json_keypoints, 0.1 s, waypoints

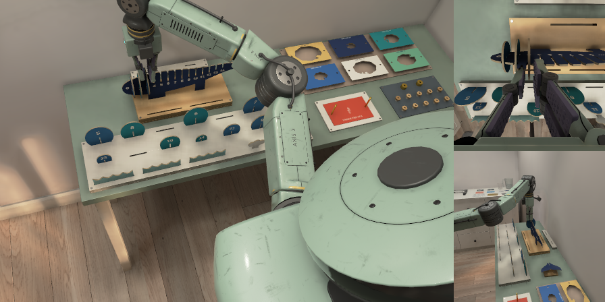R 802 158 131, 0 -1 -100, -1 -100 1, 12. Base. Camera 48 266 971, 47 -24 -85, -31 -94 9
{"arm": {"points": [801.1, 159.3, 250.8, 801.7, 174.2, 130.6, 801.4, 142.2, 130.9]}, "base": [0.0, 0.0, 0.000]}

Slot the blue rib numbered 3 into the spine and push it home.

{"arm": {"points": [801.2, 159.3, 266.7, 803.4, 174.1, 146.6, 799.6, 142.3, 146.9]}, "base": [-0.2, -0.1, 0.000]}
